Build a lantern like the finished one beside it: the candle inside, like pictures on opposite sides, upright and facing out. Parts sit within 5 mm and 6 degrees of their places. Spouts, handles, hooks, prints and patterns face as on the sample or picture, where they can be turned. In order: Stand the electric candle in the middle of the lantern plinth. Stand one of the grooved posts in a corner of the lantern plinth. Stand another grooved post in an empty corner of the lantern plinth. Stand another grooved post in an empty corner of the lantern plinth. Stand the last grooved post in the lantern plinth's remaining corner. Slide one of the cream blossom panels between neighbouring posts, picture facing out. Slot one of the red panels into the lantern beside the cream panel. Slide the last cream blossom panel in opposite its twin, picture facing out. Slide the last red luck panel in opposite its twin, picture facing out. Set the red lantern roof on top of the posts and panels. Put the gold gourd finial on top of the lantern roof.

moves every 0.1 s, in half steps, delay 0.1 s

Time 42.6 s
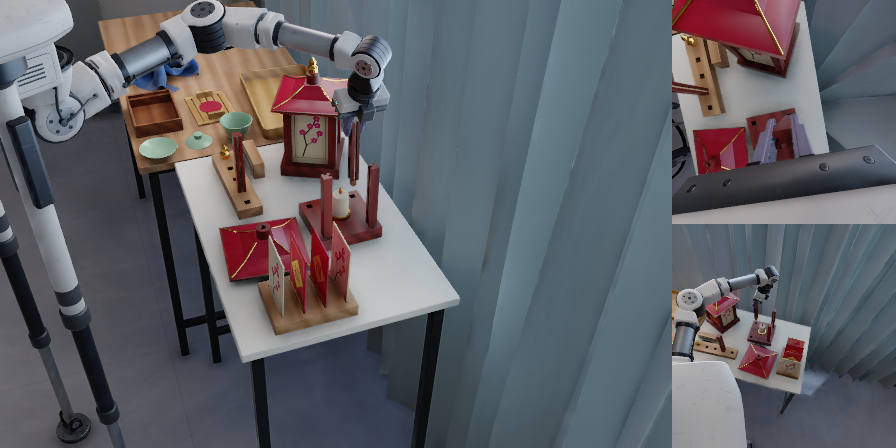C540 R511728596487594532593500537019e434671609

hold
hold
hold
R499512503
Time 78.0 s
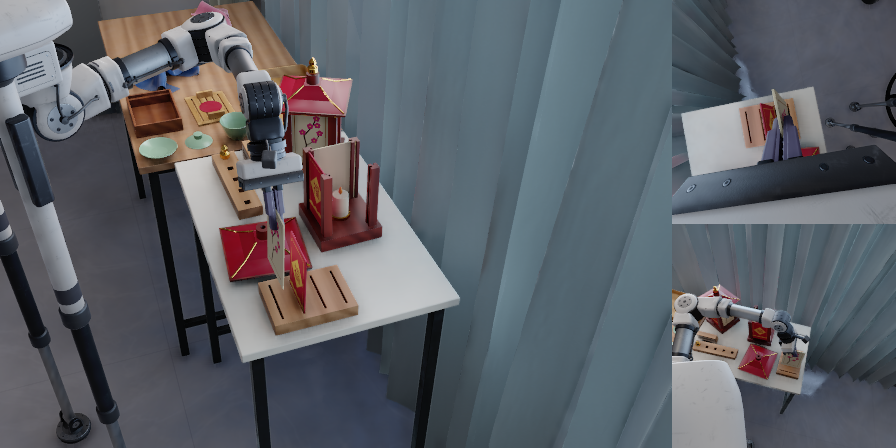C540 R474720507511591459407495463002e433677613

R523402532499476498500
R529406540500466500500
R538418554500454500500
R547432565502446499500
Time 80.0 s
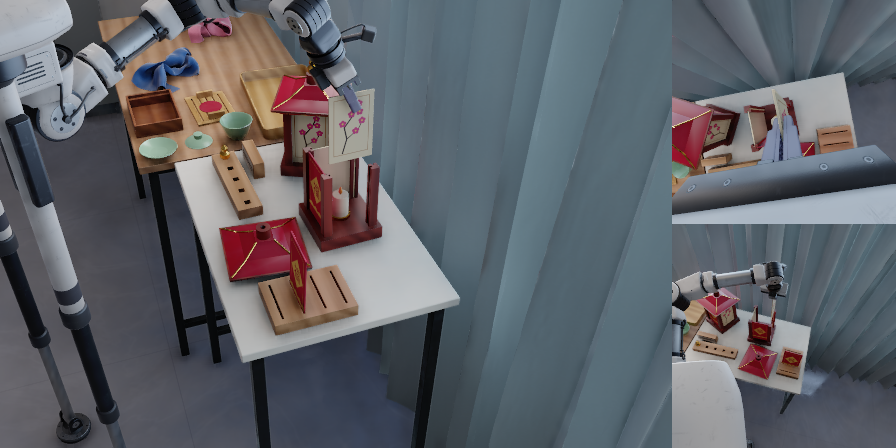C540 R511694564539591515538499407002e424659616

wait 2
R501516502501502502500
R503530501
R503536501
R500534500
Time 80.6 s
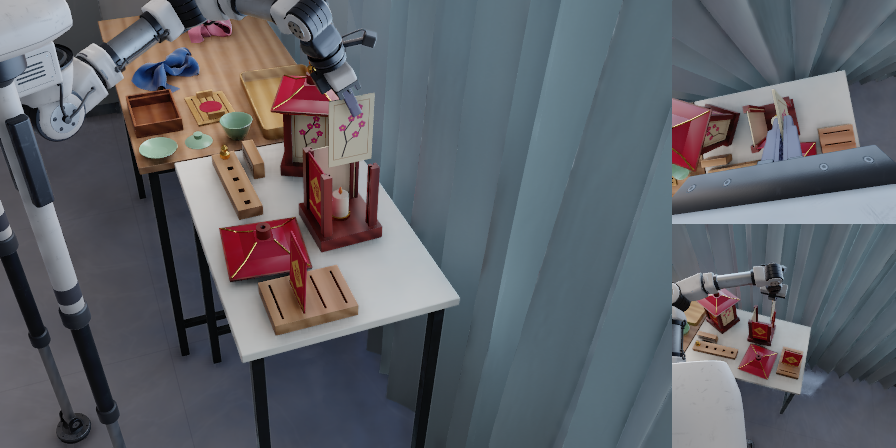C540 R512697564538591515537500407002e424660616

R500534500
R500538500
R500556500
R500574500
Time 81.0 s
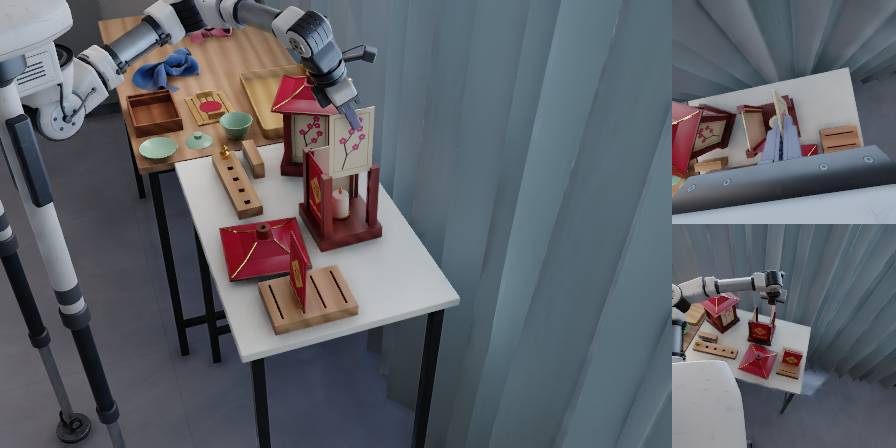C540 R512705564538591515537500407002e425664618

R500584500
R500586500
R500586500
R498582501
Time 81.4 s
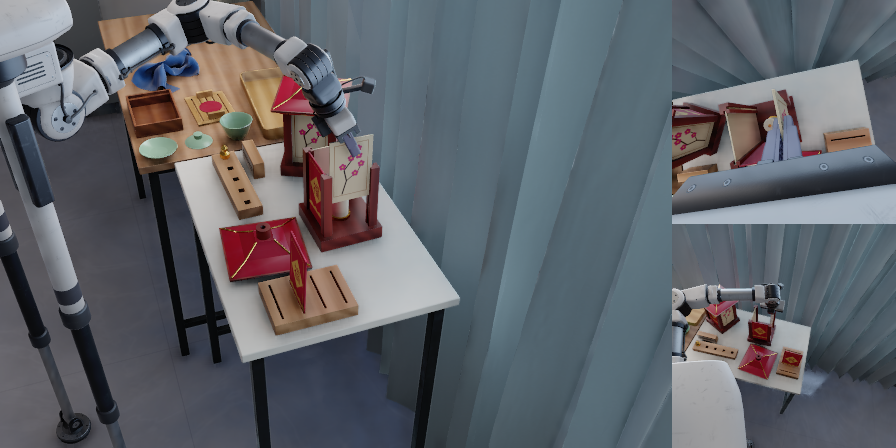C540 R512723564538591515537500407002e426672620

R498570501
R500556500
R500538500
R500522500
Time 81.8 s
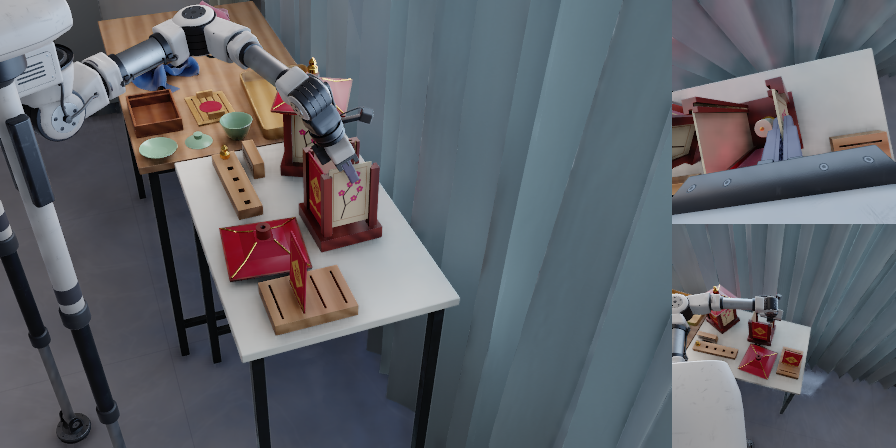C540 R511738564538591515537499407002e426679621

hold
R500502500
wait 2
R500502500501500502518
hold
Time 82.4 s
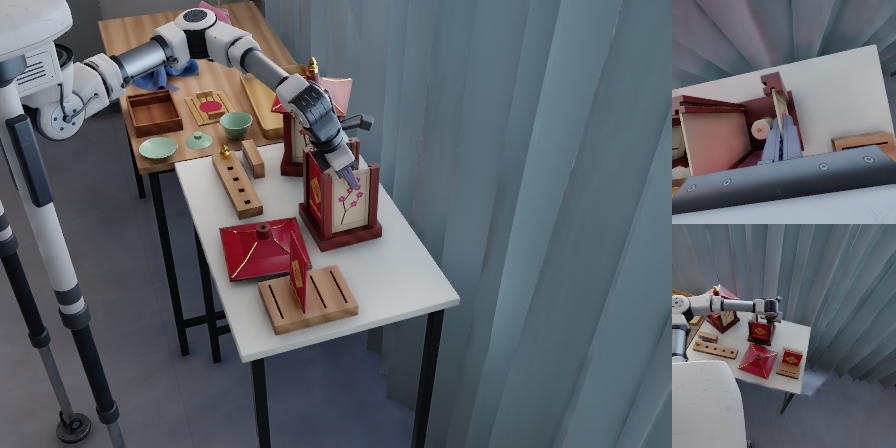C540 R511741564538591515537500407002e427680621

hold
hold
hold
hold
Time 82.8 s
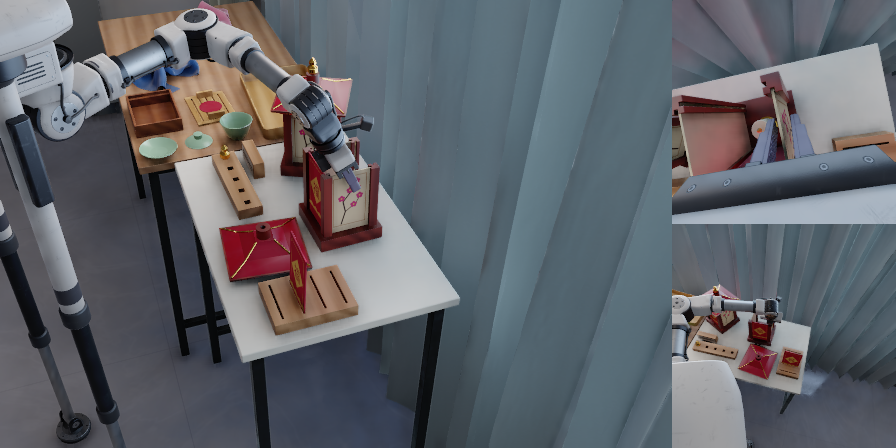C540 R511741564538591515537500407020e427680621

R500492500
R500480500
R500460500
R500440500
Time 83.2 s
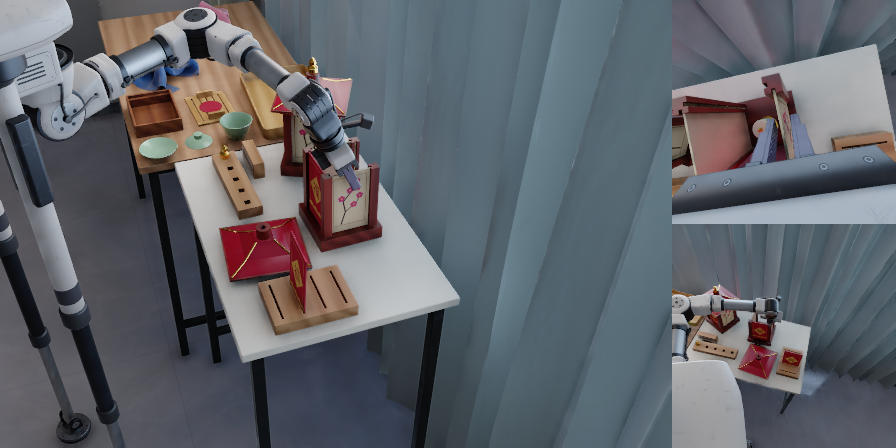C540 R511739564538591515537500407020e427679621

R492436486500514500500
R481452456499540503500
R471472432497558503500e496506506
R463484422498564505500
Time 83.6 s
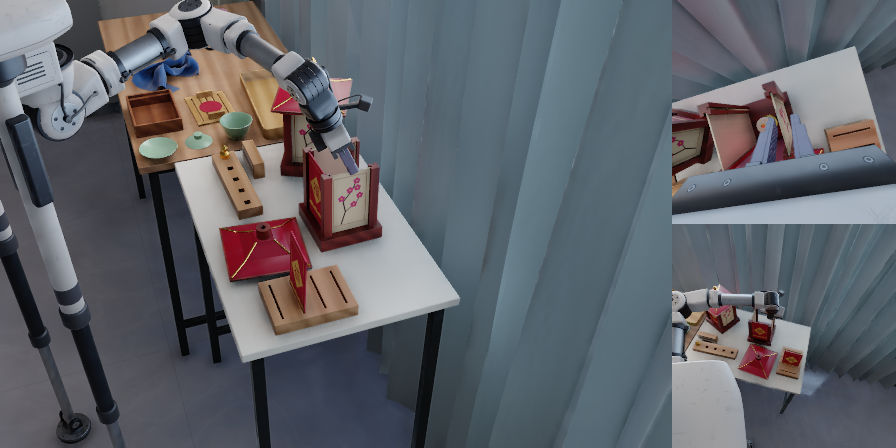C540 R509727560539592509523500403020e425674621

R458492415498564505500
R456494410498564505500
R456496410498564507500
R454498410500564506500
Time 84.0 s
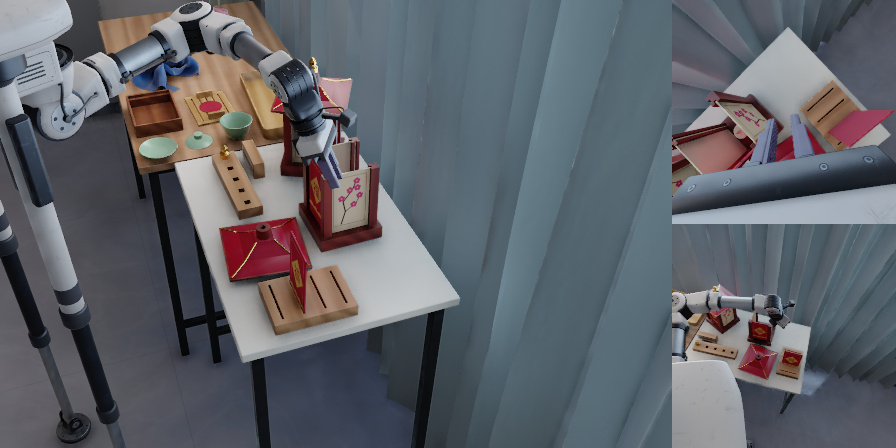C540 R501725541536593490475498403020e426677620

R455502412500564506500
R455506417500564506500
R458512424502564506500
R462518431501564504500
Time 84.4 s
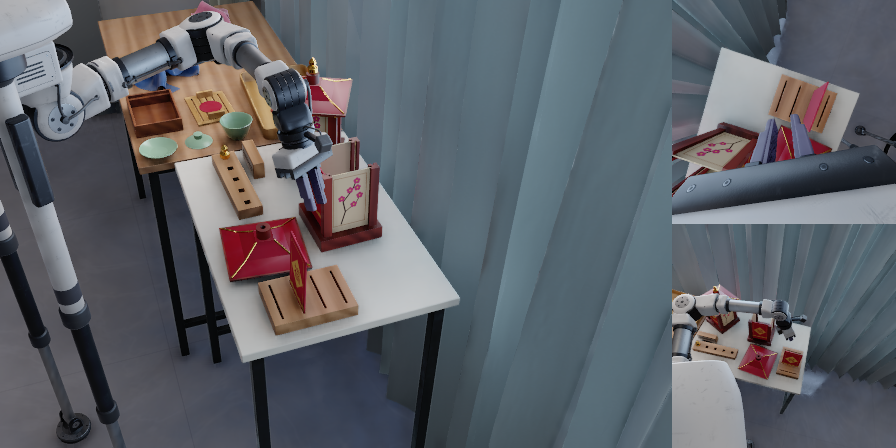C540 R491725522522594476433497426020e432680614

R470526445501558504500
R479534467501548504500
R488534485501532502500
R496530495501514502500
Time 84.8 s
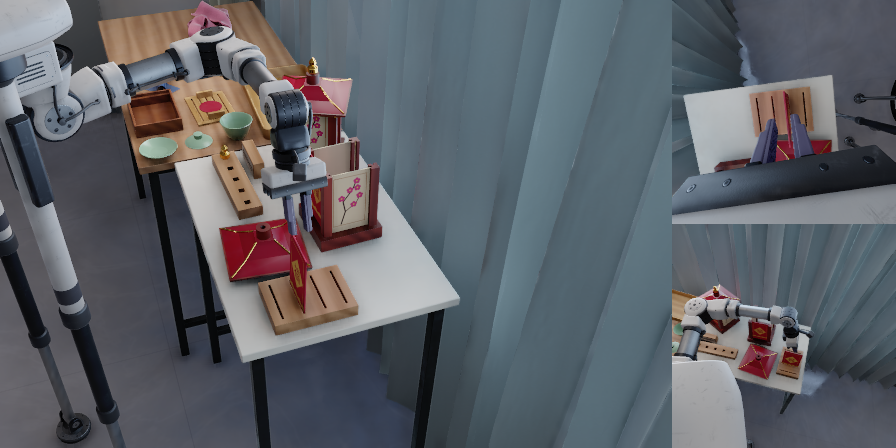C540 R484730510508595470408495461020e438685607

R499520498
R502510499
hold
hold
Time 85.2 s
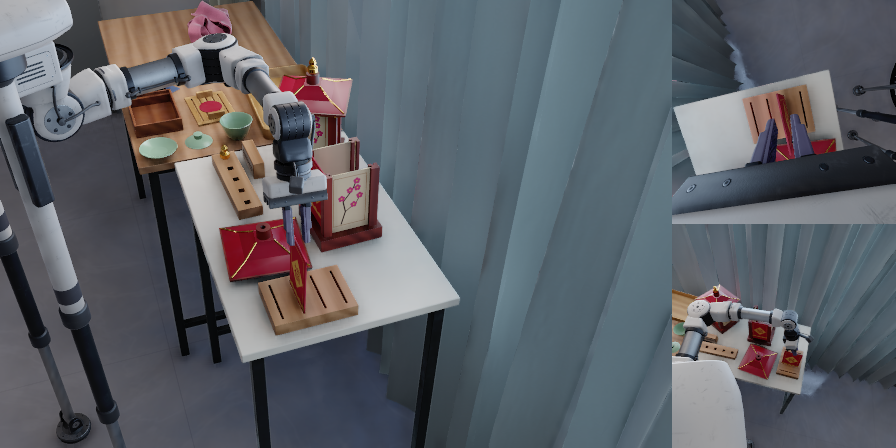C540 R484735510505595470406495467020e438687607

hold
hold
R500514500
R500528500500498500500
R500542500
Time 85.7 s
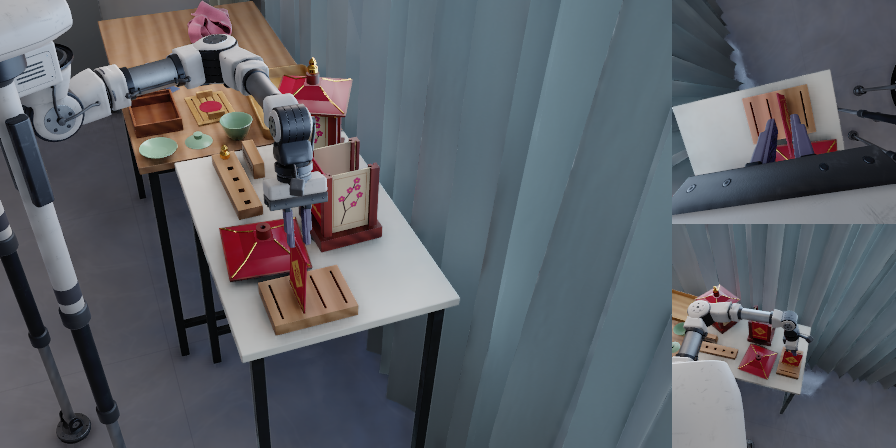C540 R484737510505595470406495466020e438688607

R500550500
R500546500
R501534502497500499480e497526503
R501518502e497518503
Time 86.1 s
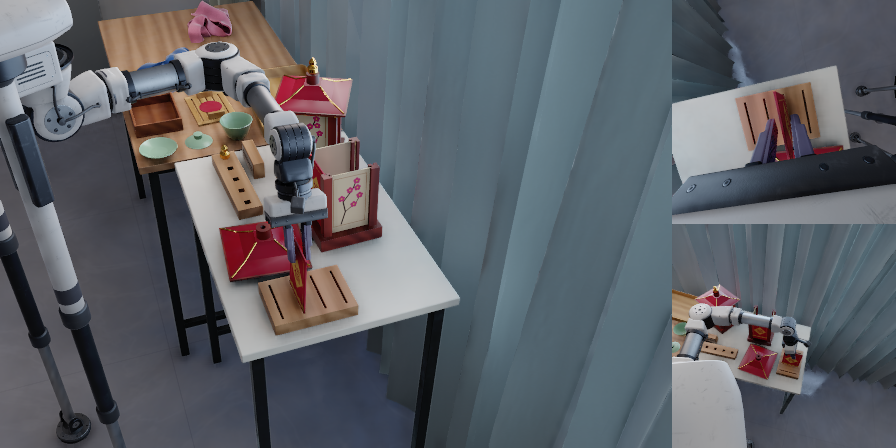C540 R484747510506595470406495466020e438693607

R500506500500500500500e500504500
Re500500500
hold
hold
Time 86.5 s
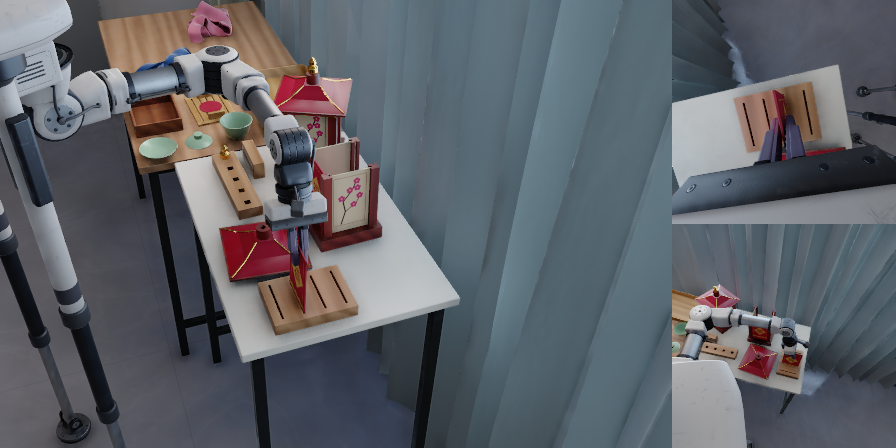C540 R484748510506595470406495466003e438695607

R500498500
R500492500
R500482500
R500468500
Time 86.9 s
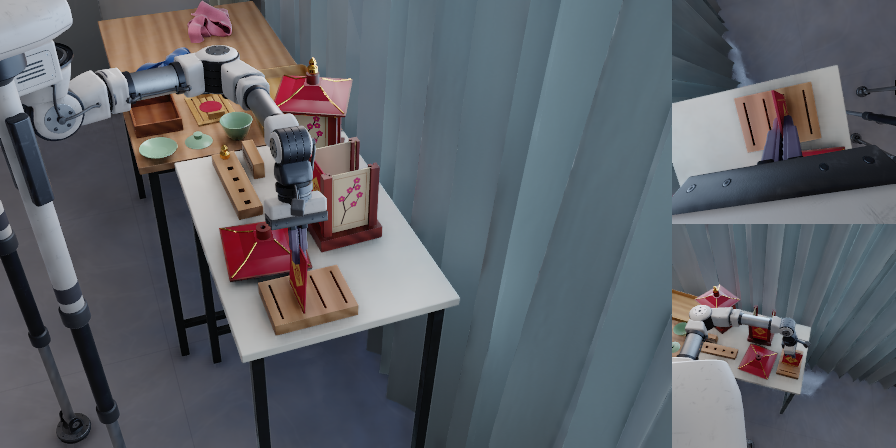C540 R484747510506595470406495466002e438695607

R501454504500496500500
R509444518500476500500
R520438535500452500500
R528434549500440500500
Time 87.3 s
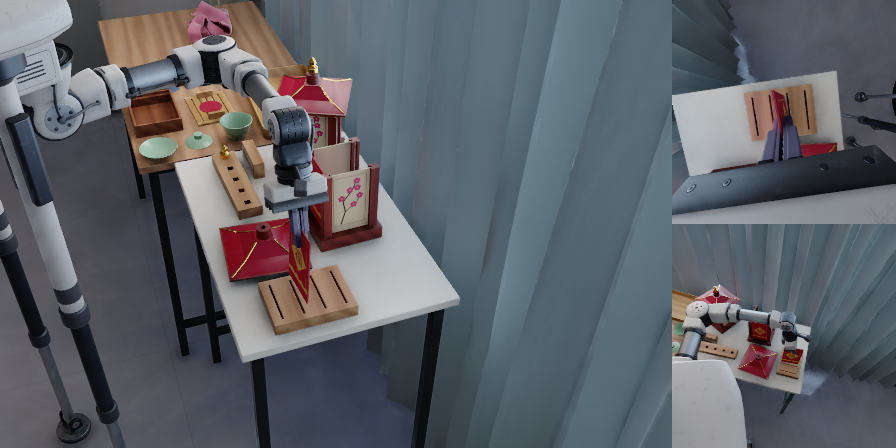C540 R485736512510595471411495454002e437689608

R533432558501436497500
R535432562501434497500
R534432564502432499500
R532434567502432499500
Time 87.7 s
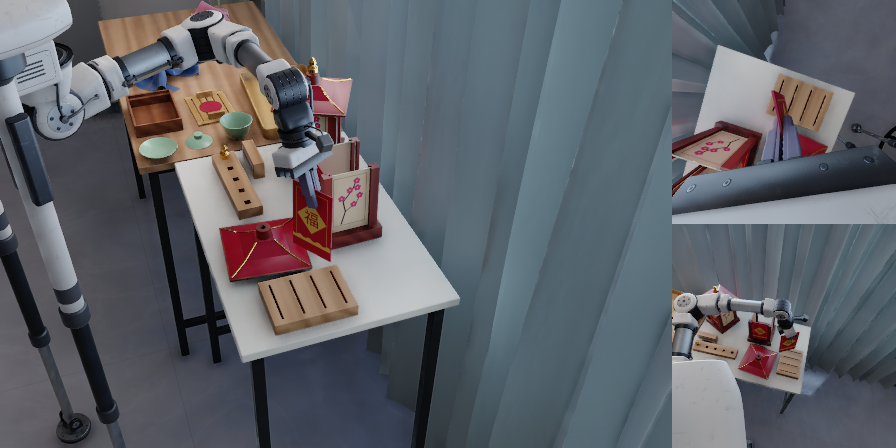C540 R492722525523595479444496418002e433678614

R532434567502434499500
R535434568500434500500e485454499
R533434569500432500500e487456494
R531436567502432499500
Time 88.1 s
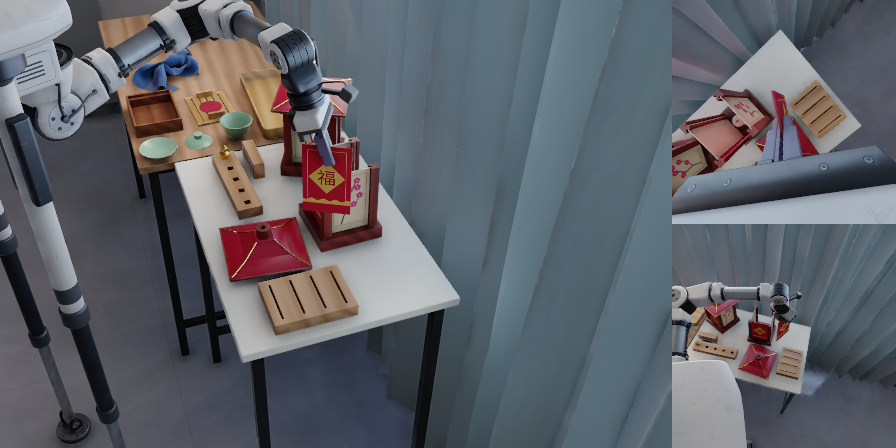C540 R500707540530595494491496400002e428667615

R531436567502434499500
R530440566502434499500
R527444564503434501500
R527448563503434501500
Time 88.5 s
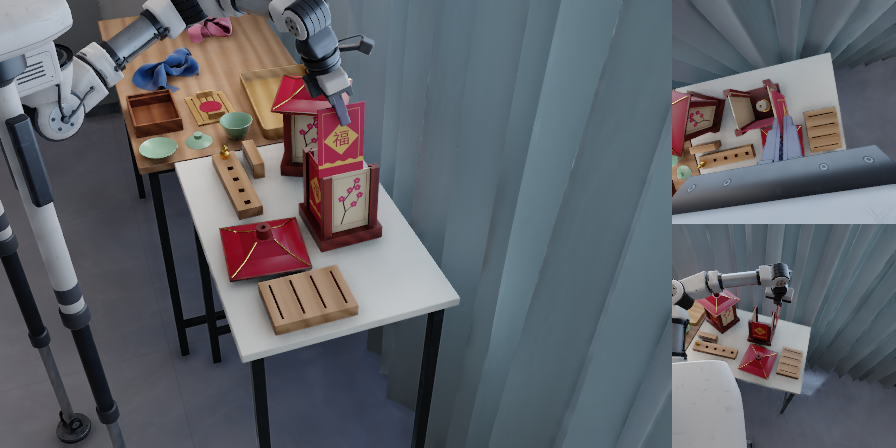C540 R506695553529595508535497406002e426656612

R526454561502434499500
R523460558500434500500
R521466554500434500500
R519474548503434501500
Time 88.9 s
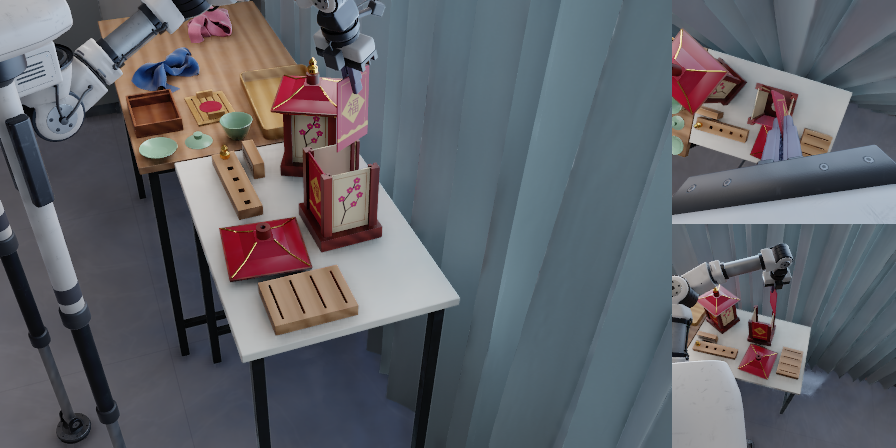C540 R512684568519596523580498440002e427649605

R517484545503434501500
R516494541500434500500
R513506538500434500500
R510522531501434502500
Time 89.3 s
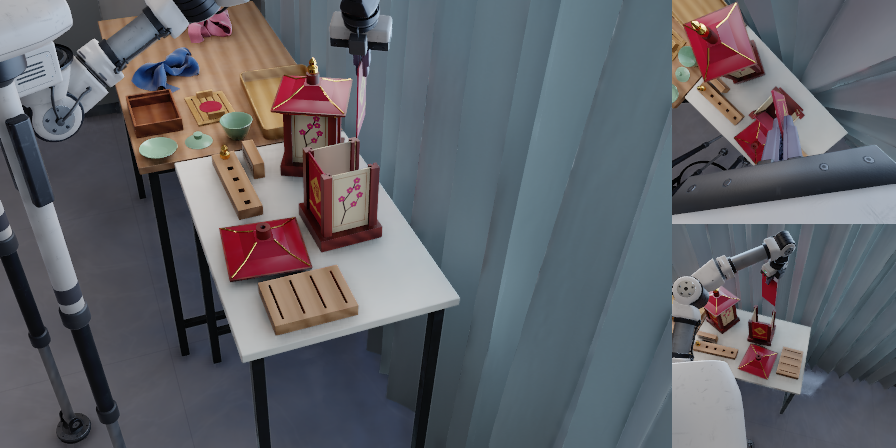C540 R515681578505596529599499487002e431648597

R507534523501436502500
R503542514500444500500
R500544506500458500500
R501536502500478500500
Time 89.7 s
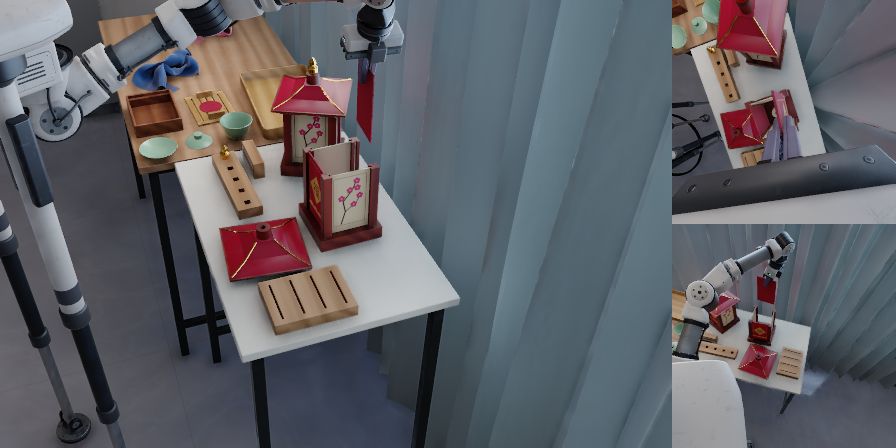C540 R516689583491595528595500531002e437653592

R500528500500492500500
R500516500
hold
hold
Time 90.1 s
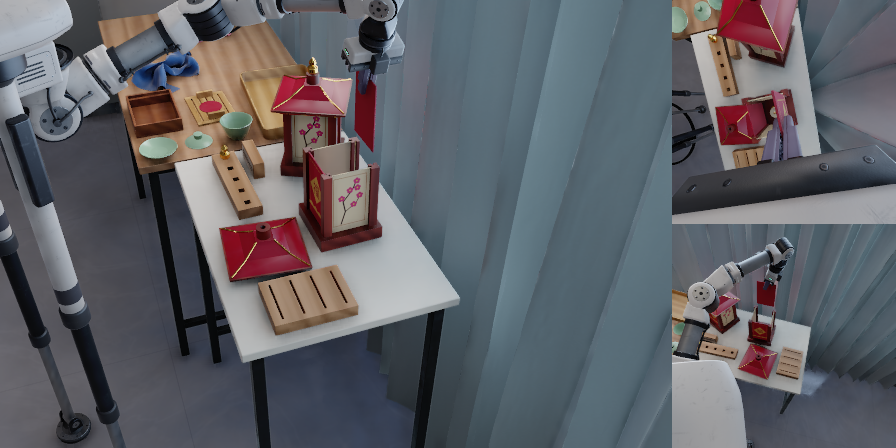C540 R516694583489595528593500538002e438656592

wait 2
R501514502
R503530503501500502500
R503538503
R501536502
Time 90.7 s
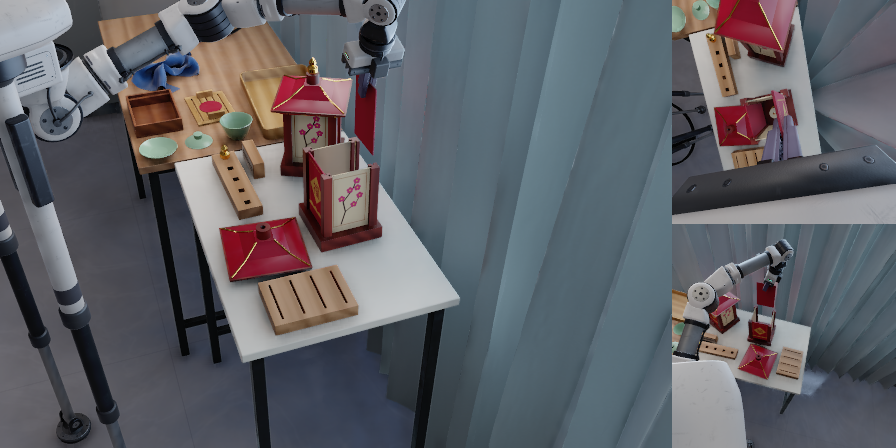C540 R516697583488595528593500538002e438657593

R500534500
R500538500
R500556500
R500574500
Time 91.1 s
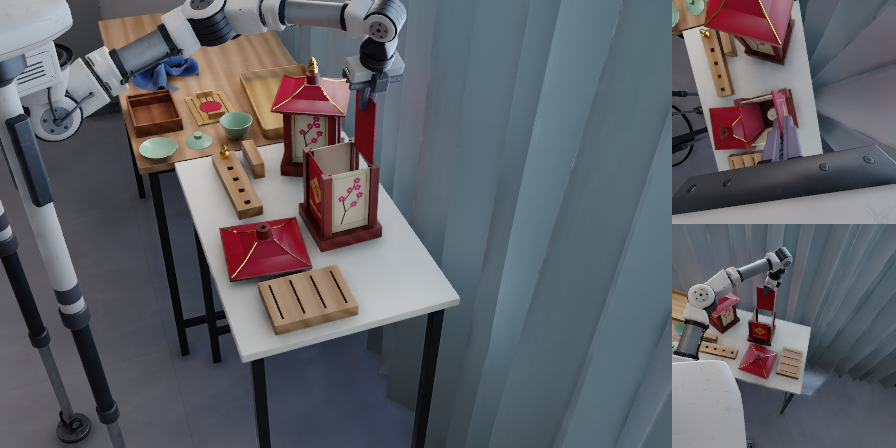C540 R517705583488595528593501538002e439660596

R500584500
R500586500
R500586500e508544514
R500584500e505546513
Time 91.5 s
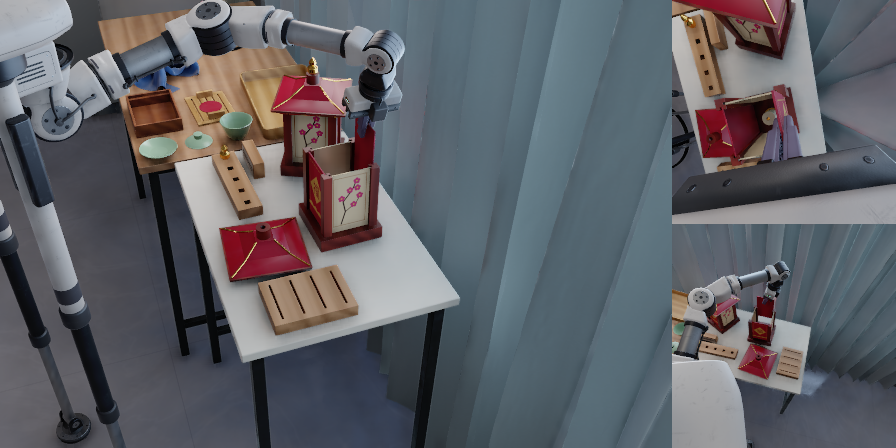C540 R516723583488595528593501538002e439668599

R500572500
R498556501
R500536500
R500522500
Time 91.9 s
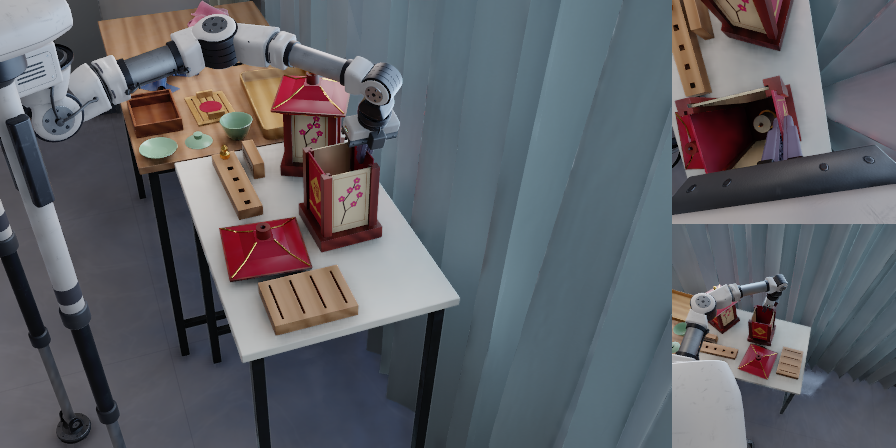C540 R516739583488595528593501537002e440676602

R500510500
hold
hold
R500500500
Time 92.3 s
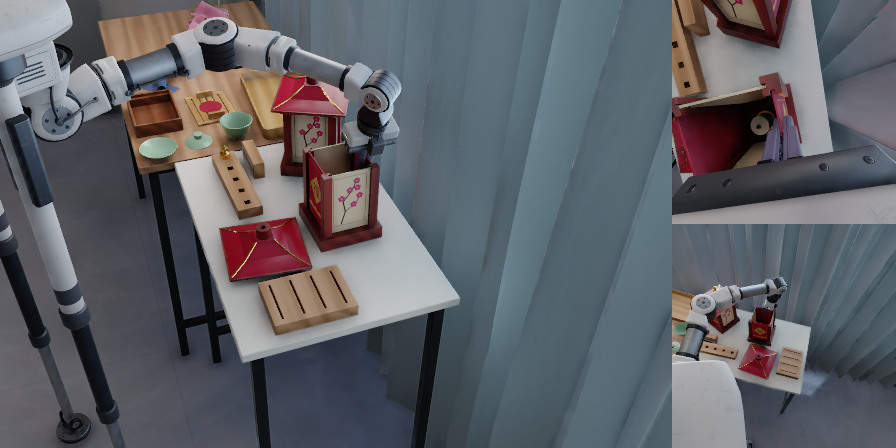C540 R516741583488595528593501537002e440677602

hold
hold
hold
R500500500500500500518
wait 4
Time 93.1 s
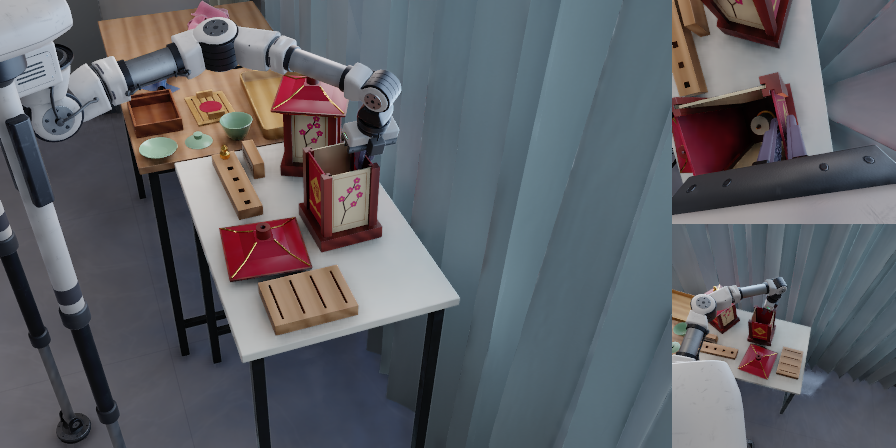C540 R516741583488595528593501537016e440677602

hold
hold
R500490500
R500478500
R500454500
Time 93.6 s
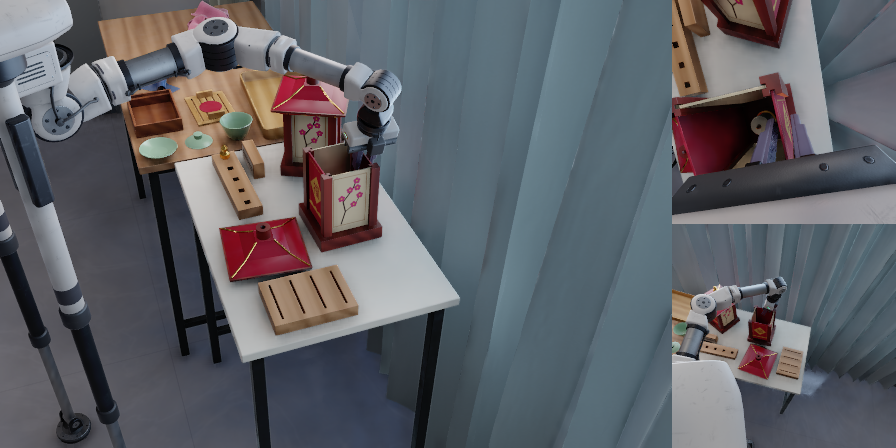C540 R516741583488595528593501537020e440677602

R497434499500502500534
R484428491503522501500
R467436483504546500500
R447452474504560500500
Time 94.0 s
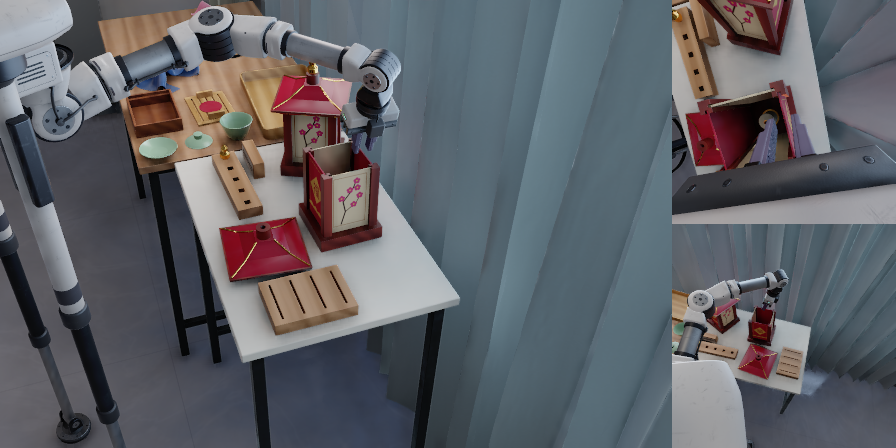C540 R515728582490595529595501531028e438670602

R430468465503562501500
R421482458503562501500
R415490454503560501500
R413498452502560499500
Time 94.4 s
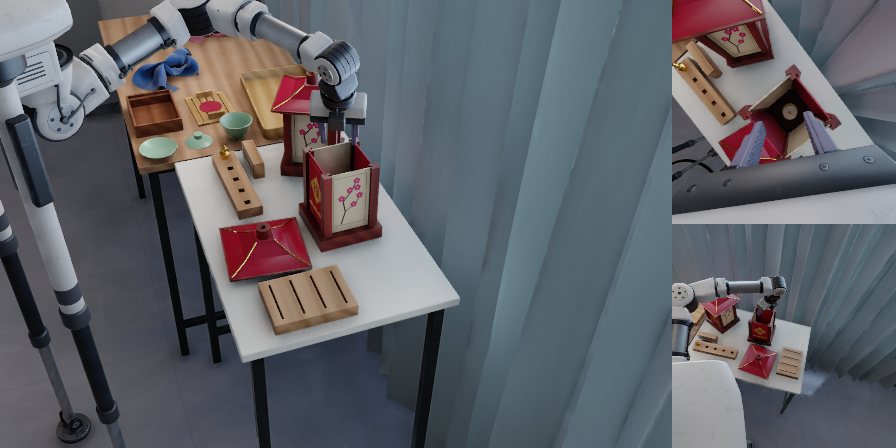C540 R501720575505594533599500486054e428661612

R413504452502560499500
R417512453502560499500
R424522454502562499500e470510533
R432536458502562499500
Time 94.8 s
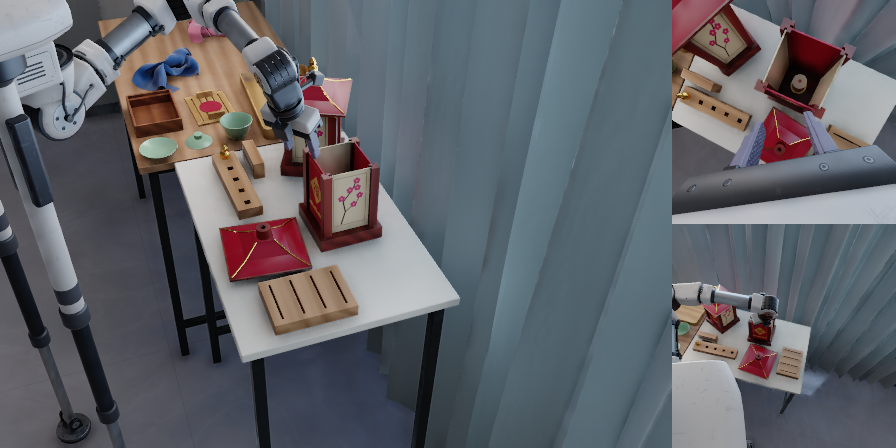C540 R484720566519593530585500448054e418657621

R441546463502562499500
R451556468501562497500
R461568472501562497500
R470580479499564498500
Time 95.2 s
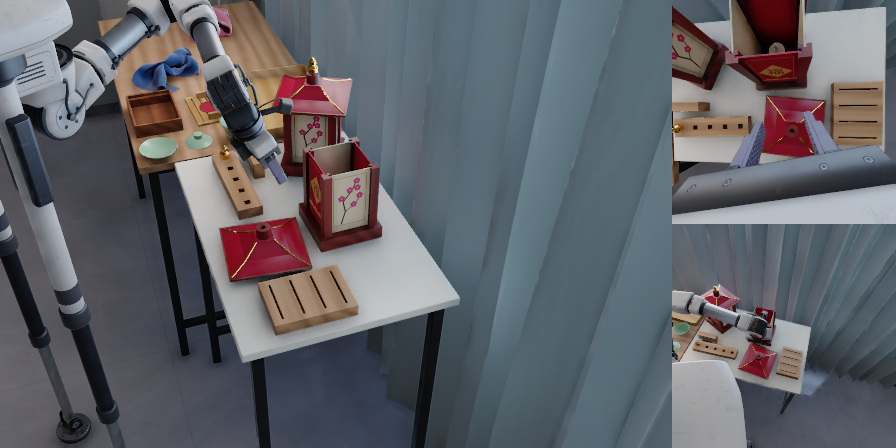C540 R470728557533592520552500415054e413662627

R478588483499562498500
R487582488499552498500
R495568491500540500500
R499550496500524500500
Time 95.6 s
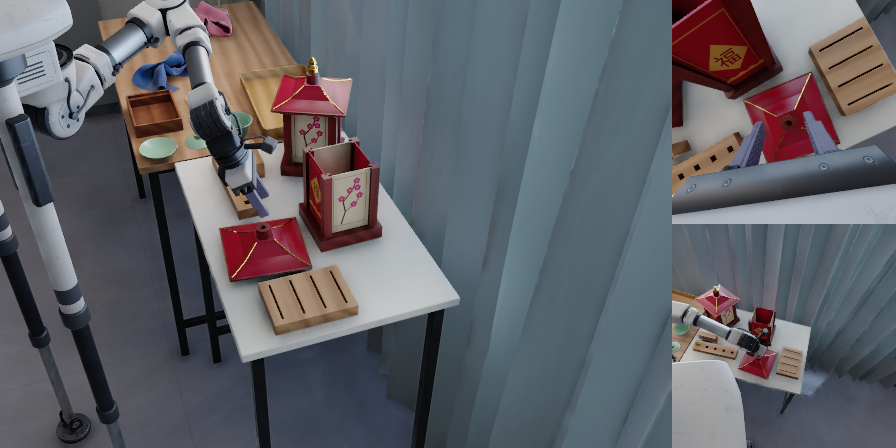C540 R464748552540592501504499400054e409673634

R500534500
R501518502
R500506500
hold
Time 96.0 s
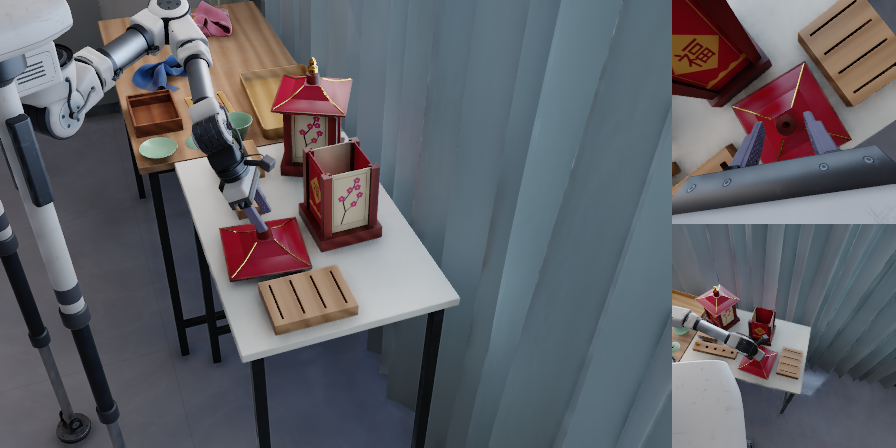C540 R464756551540591496493499400054e409678635

hold
hold
R500514500
R502528499
R501534497
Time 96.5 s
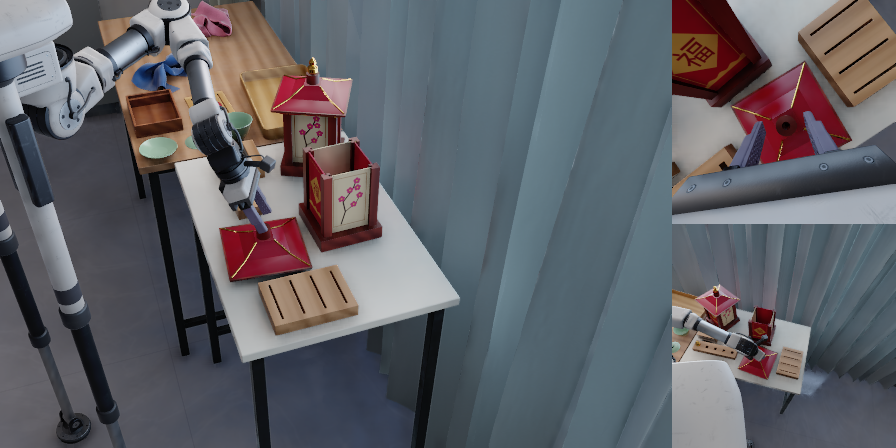C540 R464757551540591497493499400054e409679635

R500530500
R500518500
R500506500
hold
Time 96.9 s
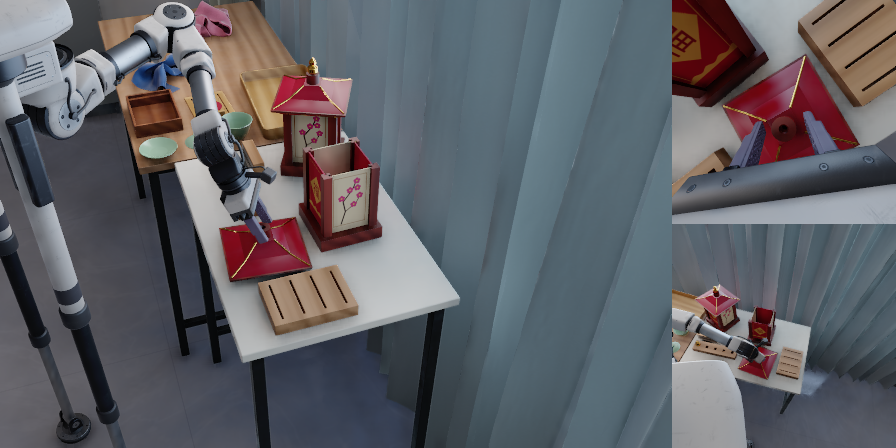C540 R464763551540592496493499400054e410683635

R501500502500500500460
R501500502500500500460
R500500500500500500460
hold
R500500500500500500460
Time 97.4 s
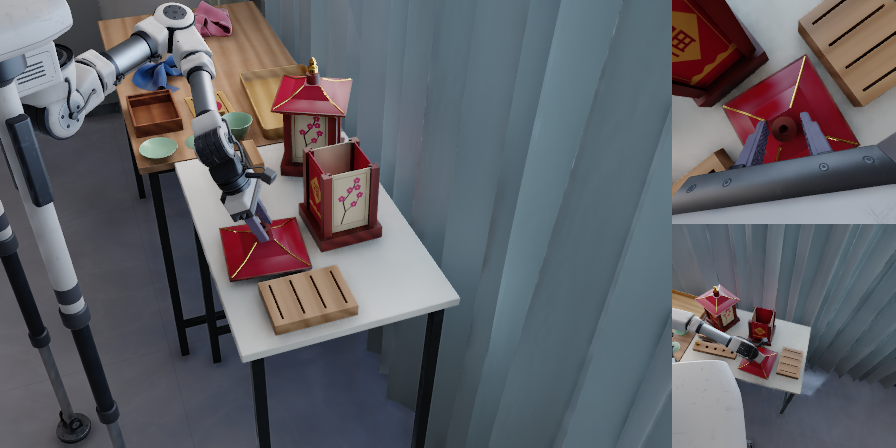C540 R464763551540591496493499400038e410684635

R500500500500500500469
R500498500
R500490500
R500478500
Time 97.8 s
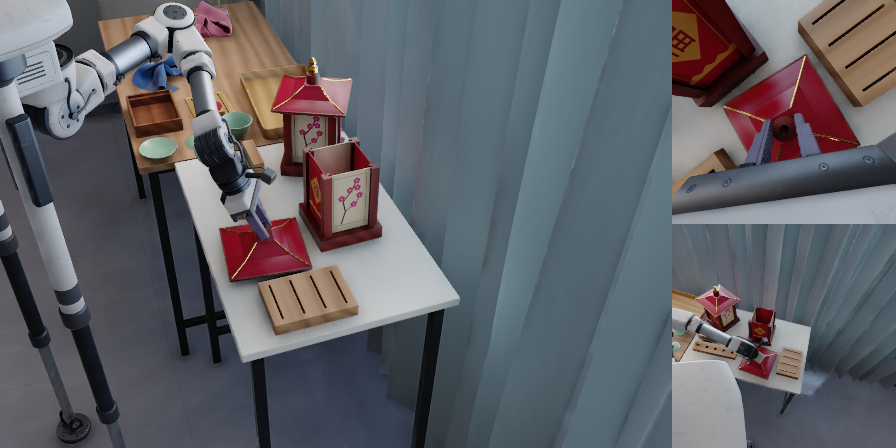C540 R464763551540592496493499400029e410684635

R500460500
R499440498
R499418498e485444499
R499404498e478436500
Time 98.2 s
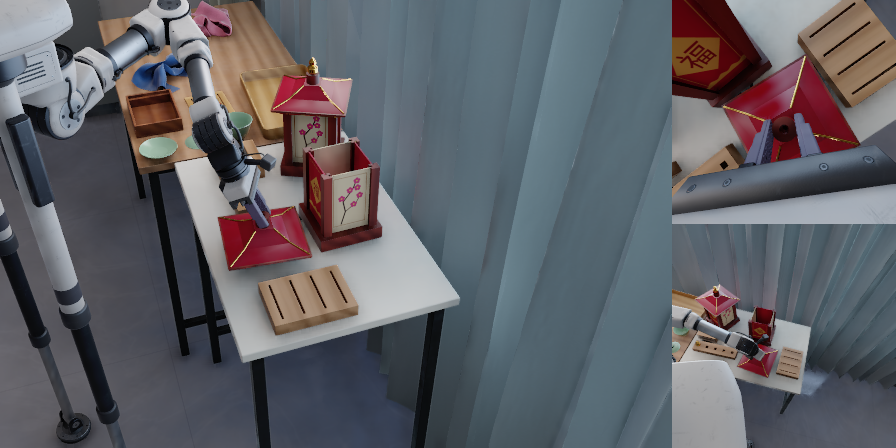C540 R464753551540592496493499400029e409679635

R500398500
R500396500
R500396500
R500396500
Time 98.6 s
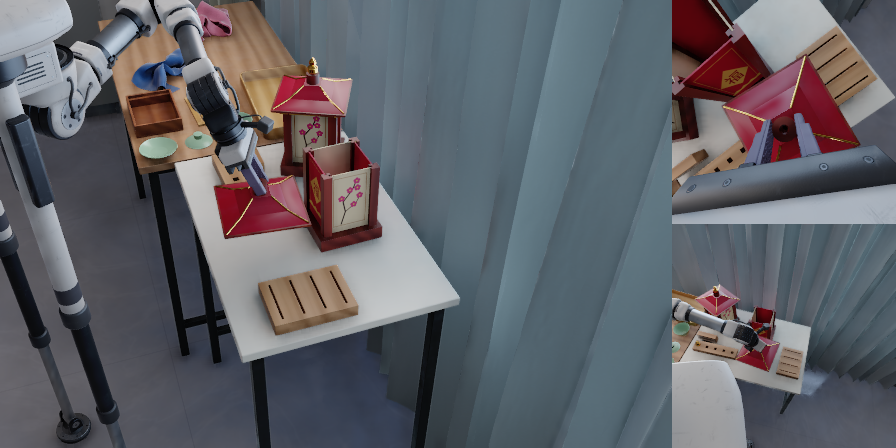C540 R464730551540592497493499400029e404665635

R504398500e489482500
R513402506e501504502
R536418520500498500500e504502499
R559438535500494500500
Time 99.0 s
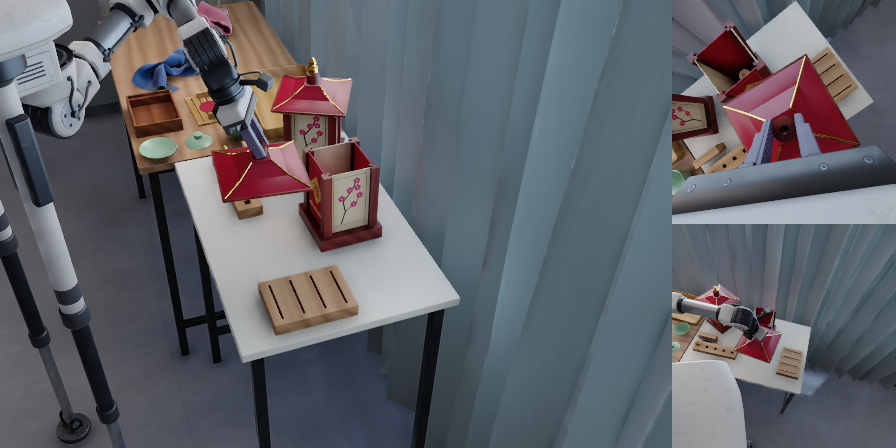C540 R466709552540592497493499400029e401661634

R577466543499492498500
R586490550499492498500
R589502553500492500500
R589504553502492499500
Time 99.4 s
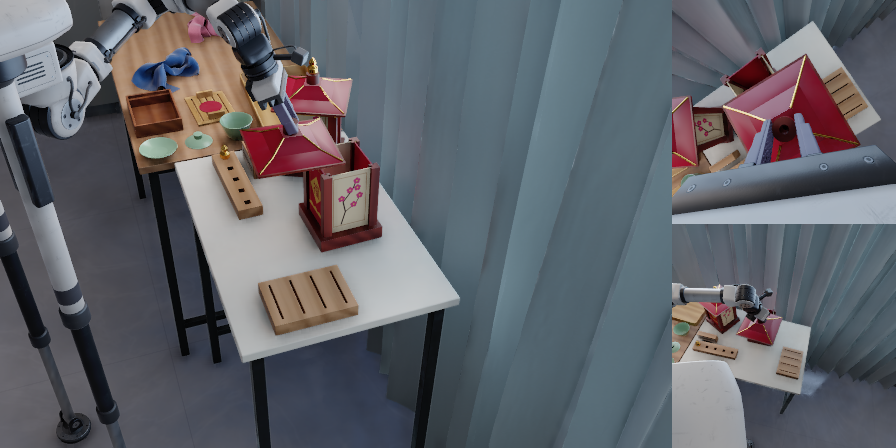C540 R483703562540592499499499400029e403661633

R589508551501490497500
R585512548499492498500
R567518540500494500500
R548524529502494499500
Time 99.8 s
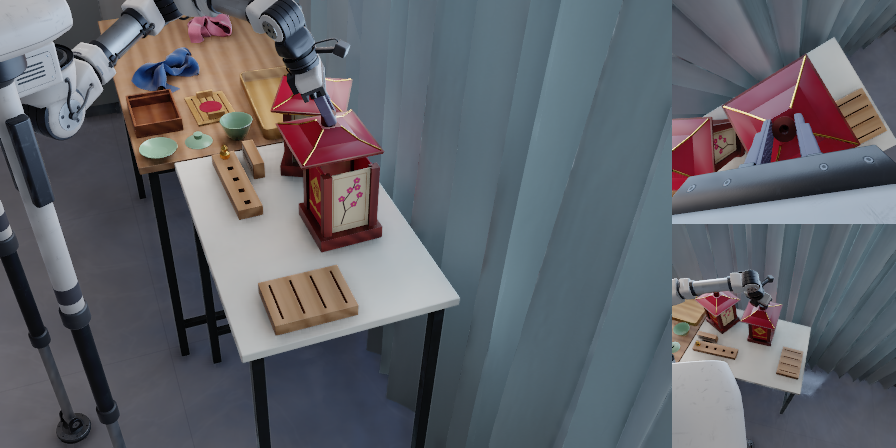C540 R501705573540592501505499400029e409663631

R525528514
R508526503
R500514500
R498504501
